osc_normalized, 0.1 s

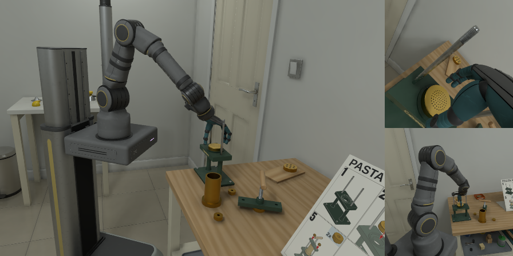R 481 21 152, 0 0 -100, 82 58 0, 69, tips 13 -2 105, 20 79 106, 5 81 105. Base. Camera 649 -935 503, -25 92 -30, 96 28 5

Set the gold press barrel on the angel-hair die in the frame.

[-0.079, -0.102, 0.026, 0.000, 0.000, 0.000, -0.74, 0.000, 0.000, 0.000, 0.000, 0.000, 0.000, 0.000, 0.000, 0.000, 0.000, 0.000, 0.000]
